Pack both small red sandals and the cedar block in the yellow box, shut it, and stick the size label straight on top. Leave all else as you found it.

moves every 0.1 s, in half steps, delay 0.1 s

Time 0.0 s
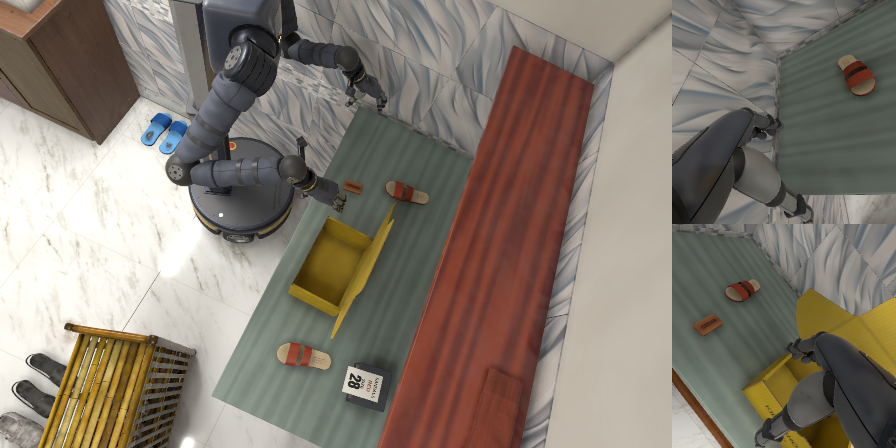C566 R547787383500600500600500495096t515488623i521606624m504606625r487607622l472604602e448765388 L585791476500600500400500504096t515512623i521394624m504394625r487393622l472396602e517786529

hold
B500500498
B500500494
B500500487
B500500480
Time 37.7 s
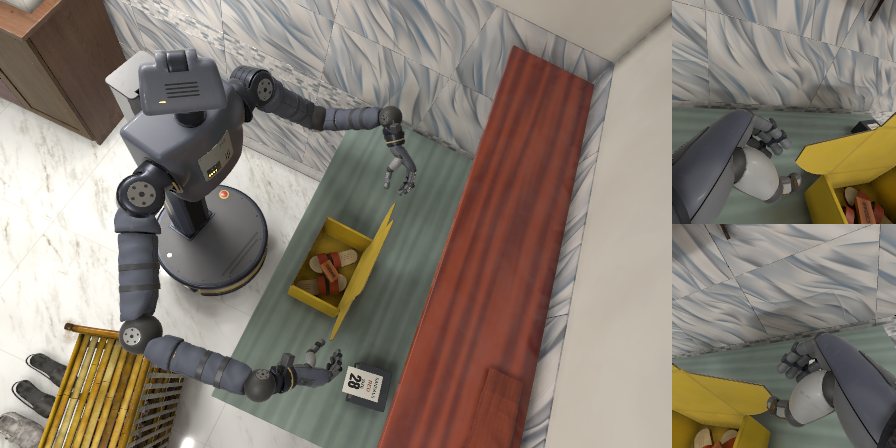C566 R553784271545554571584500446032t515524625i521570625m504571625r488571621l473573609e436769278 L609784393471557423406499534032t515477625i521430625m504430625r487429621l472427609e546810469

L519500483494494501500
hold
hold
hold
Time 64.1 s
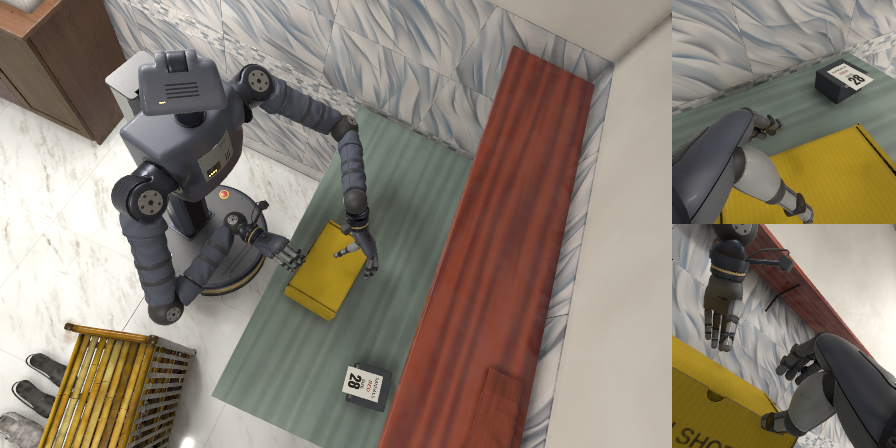C566 R533799334570550448543413475047t515506624i521568625m504569625r488568622l472571609e444806299 L576803339473589464416497555096t515512623i521395625m504394625r487393621l472396603e567782449

R533430431498520514500t500517500e542462481 L525494572522520475500
R531444427499514513500t501512499i500495499m500497500e525454472 L523494573522522475500
R525470419501502513500t500504500i500499500m500500501e484452459 L523494571523522477500
R522498412506490513500t501509498i500496499m500498500 L520496565521520478500
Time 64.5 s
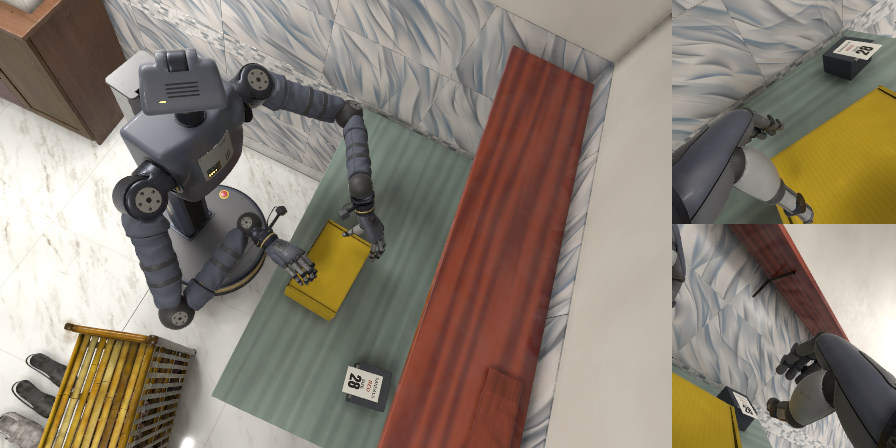C566 R540786319557556440549418471027t515525624i521566625m504567625r488568622l472571609e447797293 L582802355486597482426502567096t515512623i521395625m504394625r487393621l472396603e569776460

R519524404507478512500t500501500i500503500m500501500 L515496550516514482500
R517542399511470510500t500499500 L510496533510510489500
R516552397513468510500i500503501 L505498515507506495500
R517554401512470508500
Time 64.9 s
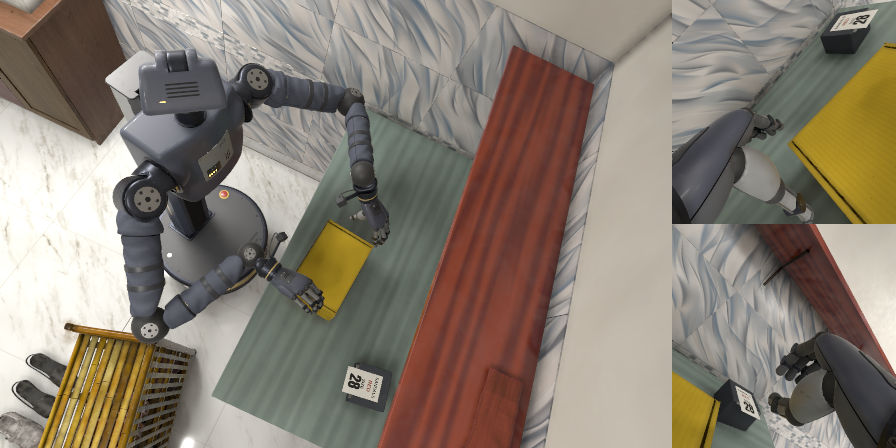C566 R544792298560565453561425475027t515526624i521568625m504568625r488568622l472571609e428786284 L585802365496600493433503574096t515512623i521395625m504394625r487393621l472396603e569773466

R523558404510474502500
R530562410507478495500e478498501
R538566418503484488500
R540570428501488482500
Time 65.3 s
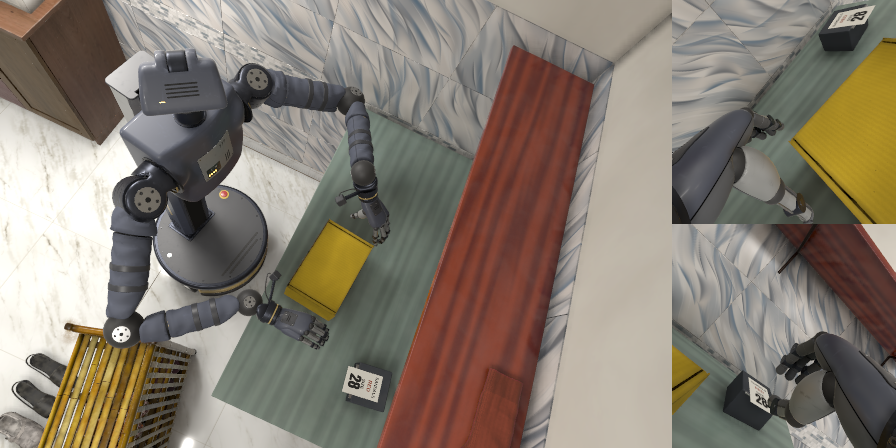C566 R550803278568566468564426482028t515525624i521568626m504568625r488568622l472571609e423786284 L585801366497600494434502575096t515512623i521395625m504394625r487393621l472396603e569773466

R532560449500494485500
R520544467500496491500
R516528478500498491500
R517526479499498492500
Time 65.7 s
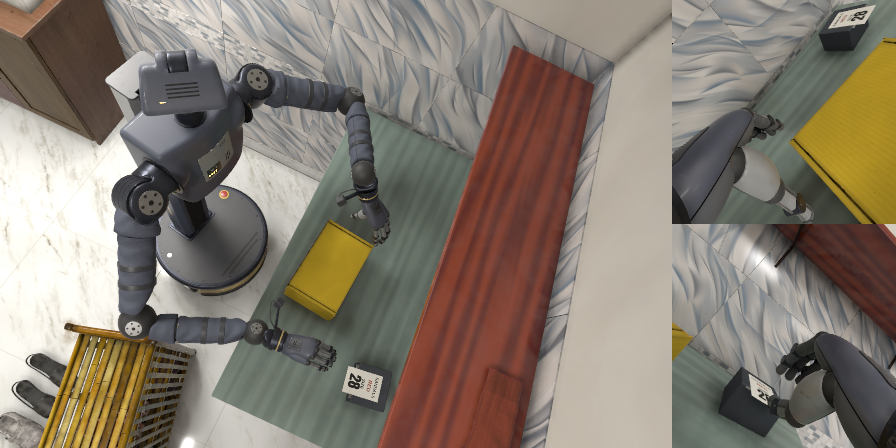C566 R557814268576559472558420484028t515525624i521568626m504568625r488568622l472571609e427801292 L585802365496600494434502575096t515512623i521395625m504394625r487393621l472396603e569773466

R521524478498498490500
R518528472499498492500
R514538468501500493500e578580612
R515536465500498491500 L501500502
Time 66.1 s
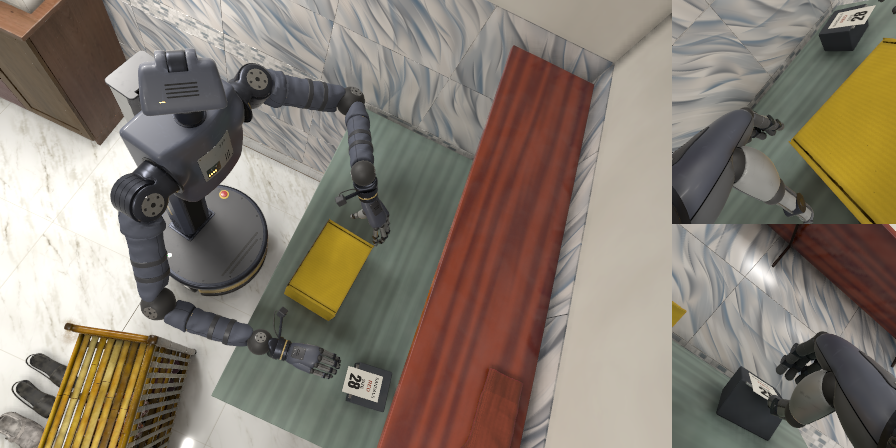C566 R561820263579555474553416486028t515525624i521568626m504568625r488568622l472571609e440819313 L585802365497600494434502575096t515512623i521395625m504394625r487393621l472396603e569773466

R518532466500498489500
R519528470500498489500
R517524475500498491500
R511512484499500494500
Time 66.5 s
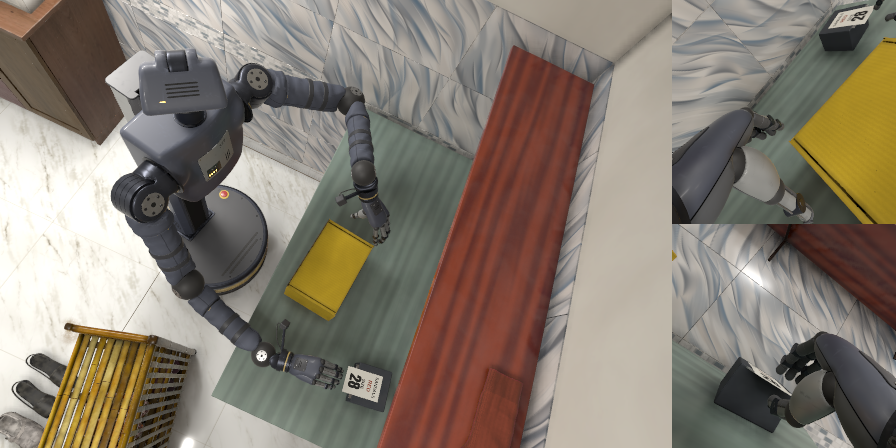C566 R565827256584549476547413486028t515525624i521568626m504568625r488568622l472571609e455819321 L585802366497600494434502575096t515512623i521395625m504394625r487393621l472396603e569773466

hold
hold
hold
R509500496t500502500i500497500m500498500r500497500l500497500
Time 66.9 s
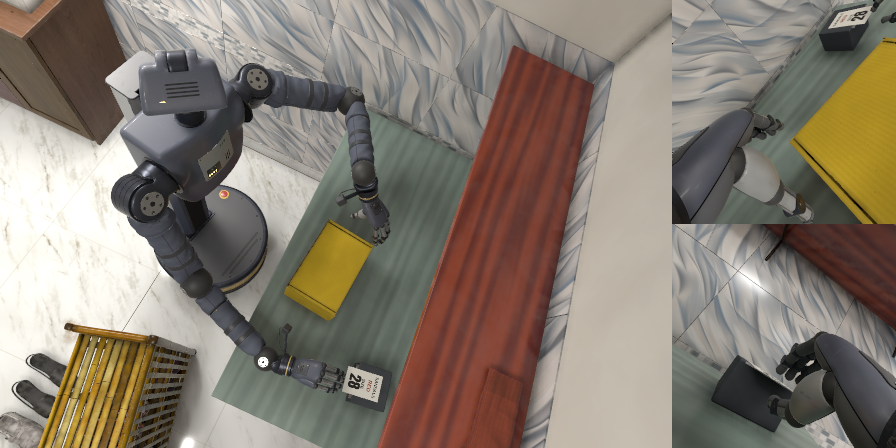C566 R566827255585547475545412487028t515525624i521568626m504568625r488568622l472571609e457819321 L585802366497600494434502575096t515512623i521395625m504394625r487393621l472396603e569773466

R520500491t500504500i500494500m500496500r500494500l500495500
R532500488m500496500l500495500
R536500488t500504500i500494499m500495500r500494500l500495500
R532498493t500503500i500494499m500495500r500494500l500495500
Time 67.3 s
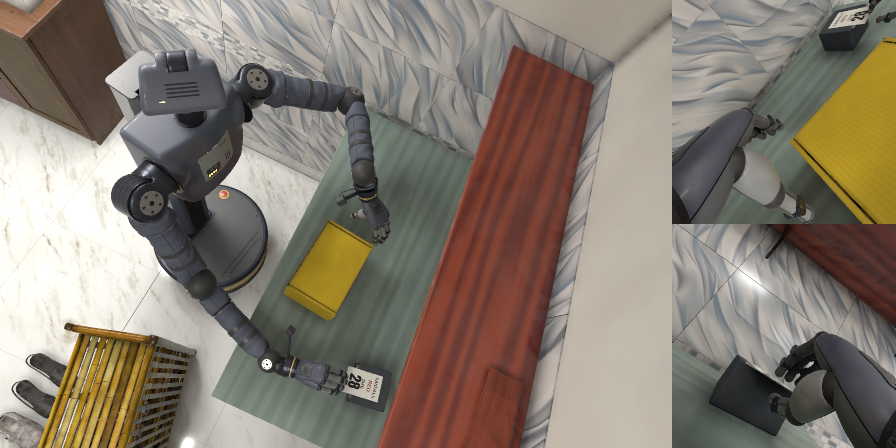C566 R571828253585547475545412487020t515529624i521563626m504564625r488563622l472566609e464814319 L585802366497600494434502575096t515512623i521395625m504394625r487393621l472396603e569773466

R520498496t500503500i500495500m500495500r500494500l500495500
R507500497t500503500i500496500m499495500r500494500l500495500
Rt500503500i500496500m499495500r500494500l500495500
Rt500504500i500499500m500495500r500494499l500495500
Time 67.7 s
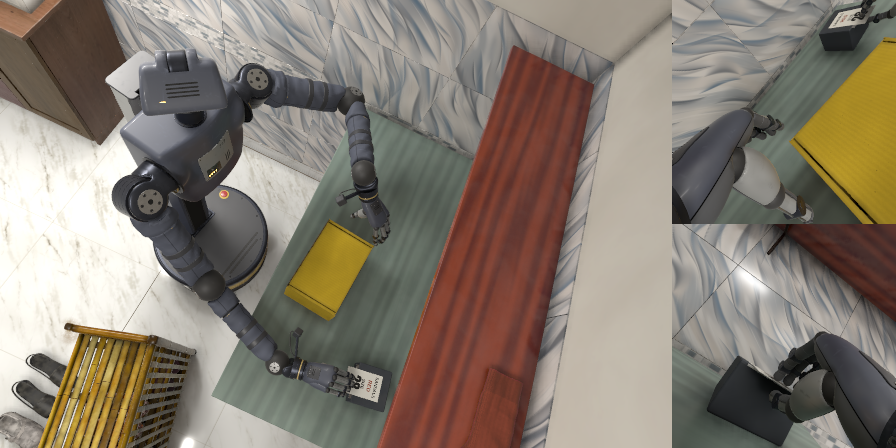C566 R575827252585547475545412487011t515532624i521557625m504558625r488556622l472560609e467812318 L585802366497600494434502575096t515512623i521395625m504394625r487393621l472396603e569773466

R500500500t500504500i500501500m500495500r500499499l500495500
Rt499504500i500501500m500499500l500495500
Rt499504500
Rt500504500
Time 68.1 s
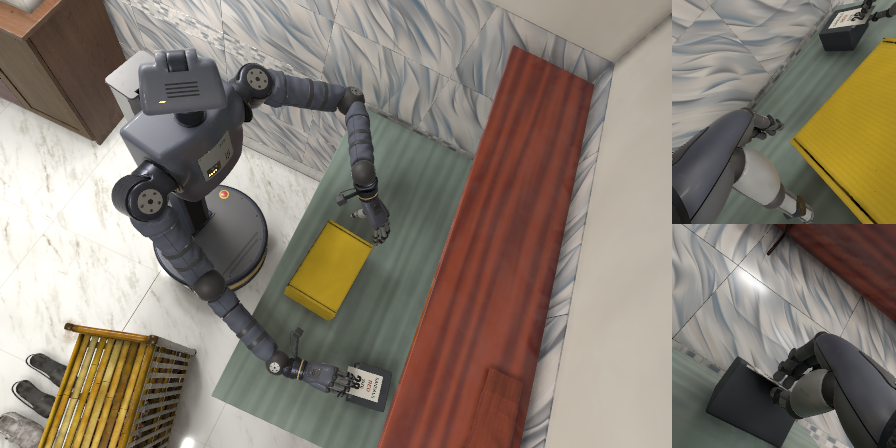C566 R575827252585547475545412487005t515537624i521557625m504556626r488554621l472554609e467812318 L585802366497600494434502575096t515512623i521395625m504394625r487393621l472396603e569773466

Rt500504500
Rt500504500
Rt500502499i500498499m500498499
Rt501507497i500495498m501496498
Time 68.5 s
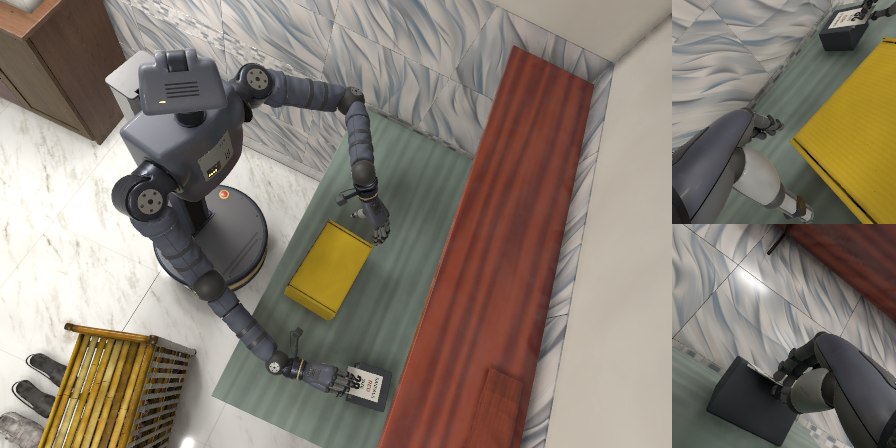C566 R575827252585547475545412487002t515540625i521557625m504557626r488555622l472553609e467812318 L585802366496600494434502575096t515512623i521395625m504394625r487393621l472396603e569773466

Rt501511495i499493497m501494497r500498499
Rt501512495
Rt501510496
Rm500494498r500498499
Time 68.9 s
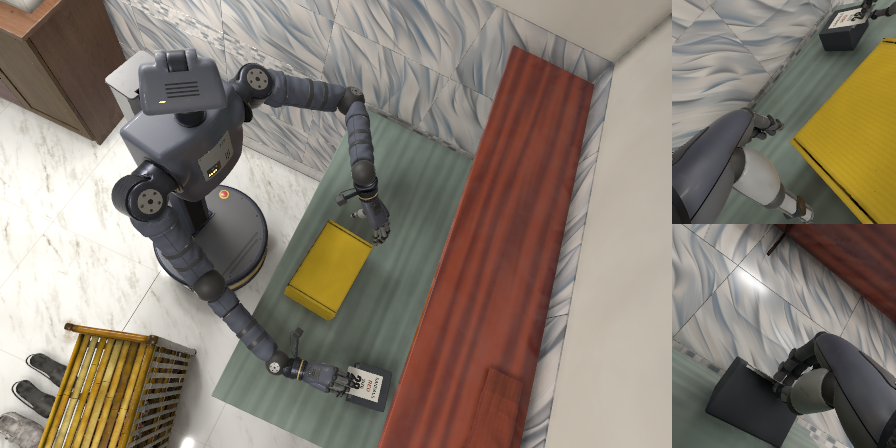C566 R575827252585547475545412487000t515543623i520556624m504556625r488554621l472553609e467812318 L585802366497600494434502575096t515512623i521395625m504394625r487393621l472396603e569773466

Rt501509497
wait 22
Ri500495499m500493497r501497499
hold
hold
hold
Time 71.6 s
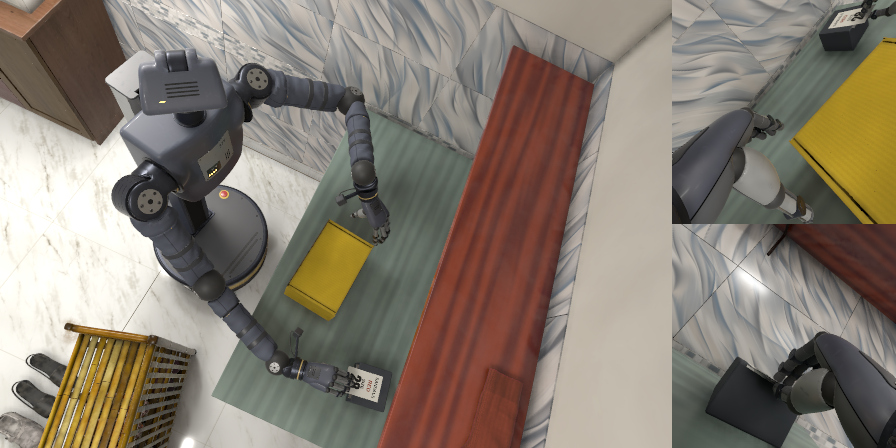C566 R575827252585546475545411487000t515542623i521555625m503556626r488554621l472553609e467812318 L585802366497600494434502575096t515512623i521395625m504394625r487393621l472396603e569773466

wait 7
R500498500 L498498501503504492500t500496501i500502501m500501500r500502500l500502501
R498488501 L498498501504506485500t500486502i500510501m500510500r500511500l501508504
R496470500 L498498501t500484501i500512501m500512500r500513500l500510505
R492448501 L498498501501502497500t500487500i500511500m500511500r500512500l500511504
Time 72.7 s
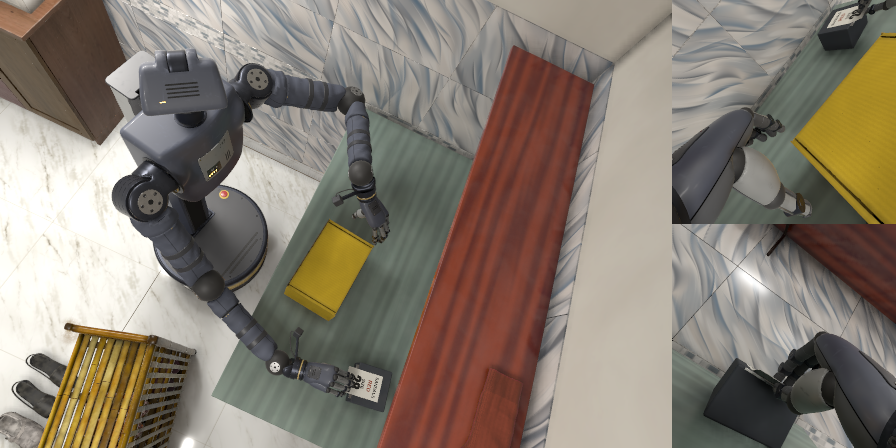C566 R575824252585547475545412487000t515543623i521555625m504553625r488553621l472553609e465812318 L585802366503600496436505577082t515500625i521405626m504402626r487403621l473405607e569773466

R490430507i500494498r499500500 L498498501t500491500i500510500m500512500r500512500l500511502
R491422515 Lt500488500i500510500m500512500r500513500l500511501
R494424531502502499500 Lt500486500i500510500m500512500r500512500l500513500
R496428550503504501500 Li500510500m500512500r500512500l500512500
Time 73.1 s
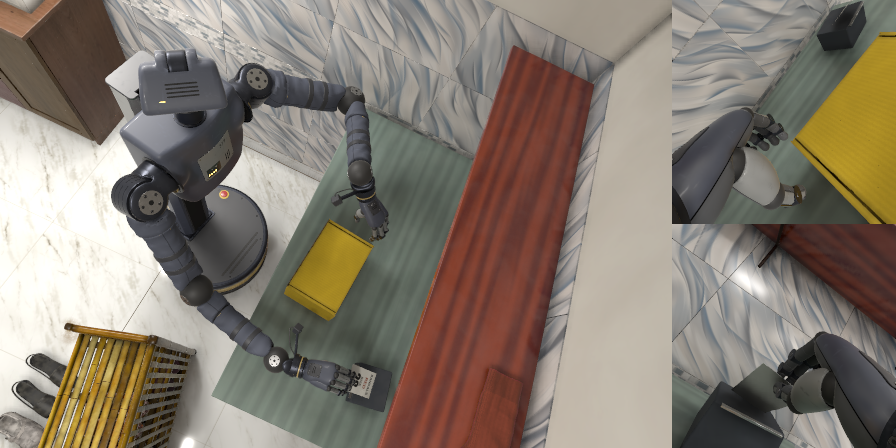C566 R573808255584547475545412486000t515543623i521555625m504553625r487552621l472553609e455814312 L585801366503600496436505577054t515486625i521417626m504416626r487418621l473419609e569772466

R496438556502504499500 Lt500491500i500511500m500512500r500512500l500512500
R495454553503502497500 Lt500491500i500512500m500512500r500512500l500505500
R495468548504502498500 Lt500498499i500503499m500501499r500505500l500501500
R496472545504504500500 Lt500501500i500503500m500502500l500501500
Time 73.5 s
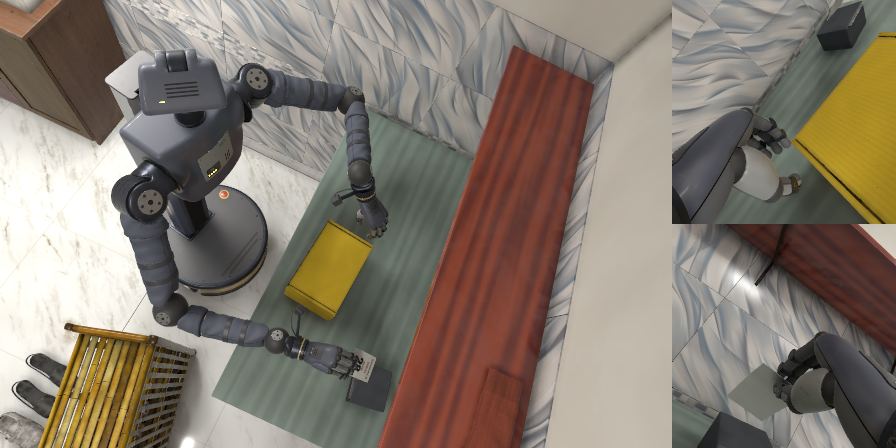C566 R572798266584547473544412483000t515543623i521555625m504553625r487552621l472553609e442802295 L585801366503600496436505577031t515476624i521430626m504429625r487431622l473429609e569772466

R496462561504504500500 Lt500498499i500503499m500501499r500502500l500502500
R492450582504504500500 Lt502480495i500513497m500508498
R487456595503506503500 Lt500499500i500501500m500501500r500501500l500501500
R483468601502508504500 Lt500498500i500501500m500500501r500501500
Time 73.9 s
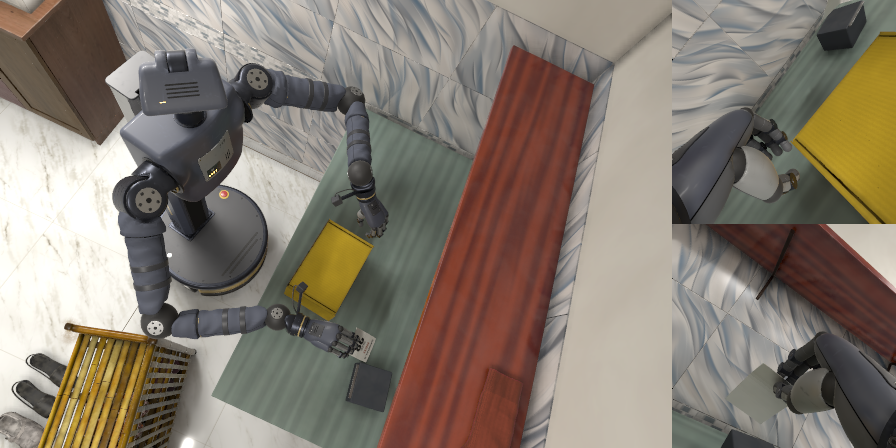C566 R570789283583548471544413479000t515543623i521555625m504553625r487552621l472553609e440794289 L585801366503600496436505577016t516466622i521437624m504433624r487433622l473431609e569772466

R481480607501508502500t500508498l500499500 Lt501487496i500507498m500504499
R479488610499508503500e522518514 Lt500503501i500499500m500500501
R477494611499508503500e529522520 Lt500492498i500504499m500503499
R477496611498508501500t500508497i500493497l500499500 Lt499511503i500494502m500499501
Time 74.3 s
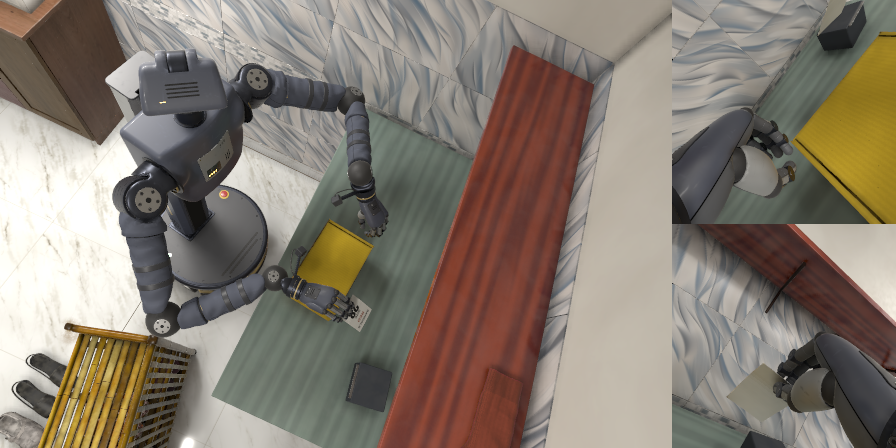C566 R565786306580550466544413476000t515544624i521555625m504553625r487552621l472552609e444797292 L585801366503600496436505577016t516466623i521437624m504433625r487433622l473431609e569773466

R473504608498508501500
R468514606496508500500
R466520602495508498500e529544551
R467522598495508498500
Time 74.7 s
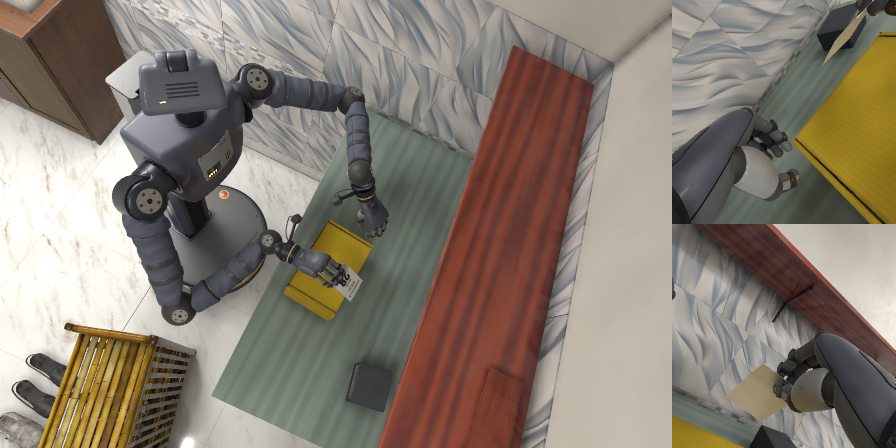C566 R558788329578549460542413476000t515543623i522555625m503553625r487552621l472551609e451807302 L585801366503600496436505577024t515472624i521434625m504433625r487433622l473431609e569773466

R473518577496506500500
R482514554497504499500
R491508528
R496504511
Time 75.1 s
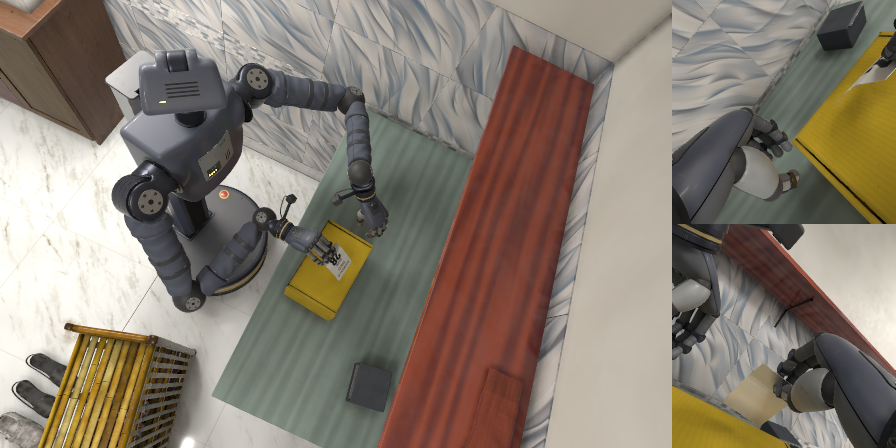C566 R554791341577547456541412476000t515543623i522555625m503553625r487552621l472551609e454813310 L585801366503600496436505577024t515473624i521434625m504433625r487433622l473431609e569773466

hold
hold
R499512498
R497528499 L499500498
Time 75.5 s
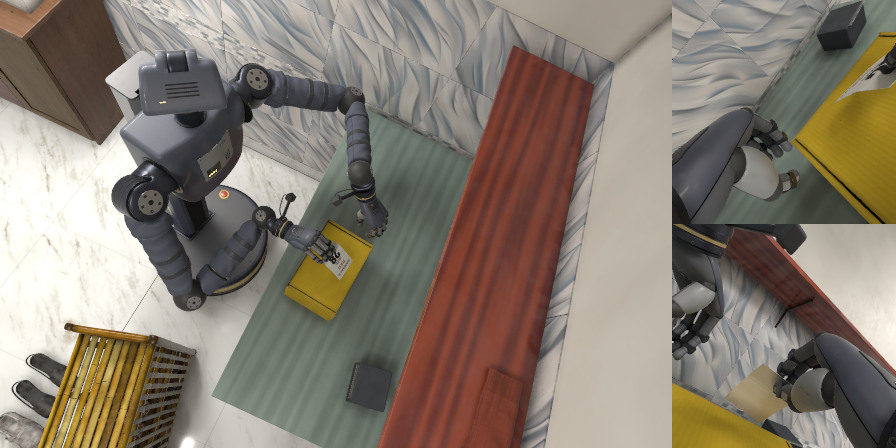C566 R554792342577547456541412476000t515543623i522555625m503553625r487552621l472551609e454813310 L585801366503600496436505577024t515473624i521434625m504433625r487433622l473431609e569773466

R496544500500498500500e481504495 L491502484
R492552501500496500500 L479506463
R490548502 L465510437499500498500
R487542506 L455512417e502510420
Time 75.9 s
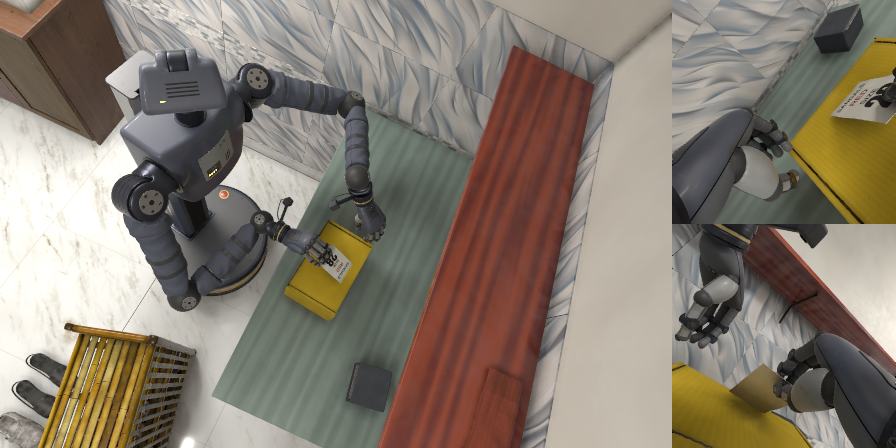C566 R552802342577547457541412477000t515543623i522555625m503553625r487552621l472551609e449815310 L581803358503600496436505577024t515473624i521434625m504433625r487433622l473431609e569774458

R487538506 L448514407499500498500e498508407
R489534505 L446516408e491510406
R492526506 L450522417e485514417
R493516505 L459528433497500499500e483518436
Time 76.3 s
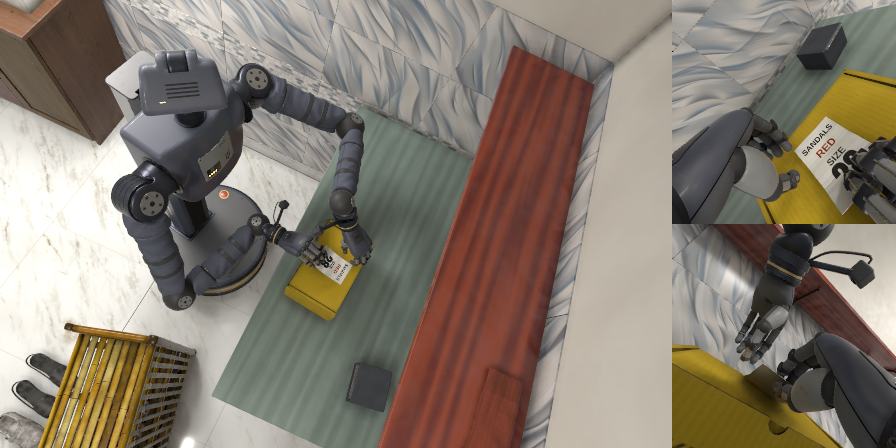C566 R550809343577547457541412477000t515543623i522555625m503553625r487552621l472551609e446817312 L570806339504600496436506577024t515473624i521434625m504433625r487433622l473431609e567776438

R496510502 L473532459e486518463
L488532483
L498524496
L498516501500500500500
